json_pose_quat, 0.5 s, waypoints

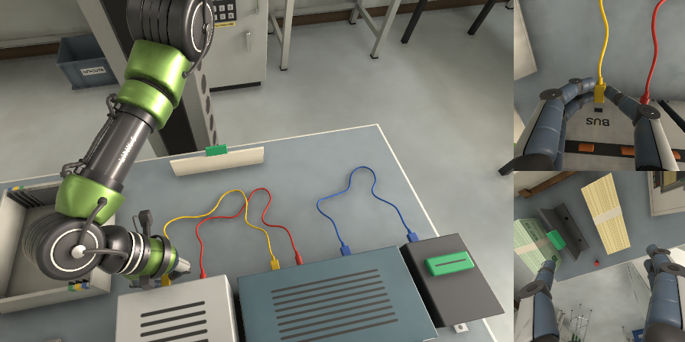R 569 -471 986, 0 0 -100, 100 0 0, 126, tips 0 -75 146, 12 74 147, -12 74 147. L 493 161 879, 1 -4 -100, -23 97 -4, 10, tips 0 14 145, 12 -13 146, -12 -13 147. Base. Camera 605 346 1456, -53 -4 -85, -7 100 0
{"right": {"position": [0.569, -0.471, 0.986], "rotation": [0.002, -0.707, -0.707, 0.000], "gripper": 0.126, "thumb": [0.000, -0.075, 0.146], "index": [0.012, 0.074, 0.147], "middle": [-0.012, 0.074, 0.147]}, "left": {"position": [0.493, 0.161, 0.879], "rotation": [0.002, -0.116, 0.993, -0.022], "gripper": 0.010, "thumb": [0.000, 0.014, 0.145], "index": [0.012, -0.013, 0.146], "middle": [-0.012, -0.013, 0.147]}, "base": [0.000, 0.000, 0.000]}

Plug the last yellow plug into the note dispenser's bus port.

{"right": {"rotation": [0.001, -0.707, -0.707, 0.000]}, "left": {"position": [0.510, 0.166, 0.879], "rotation": [0.002, -0.113, 0.993, -0.022], "gripper": 0.000, "thumb": [0.000, 0.000, 0.139], "index": [0.012, -0.001, 0.142], "middle": [-0.012, -0.002, 0.142]}}
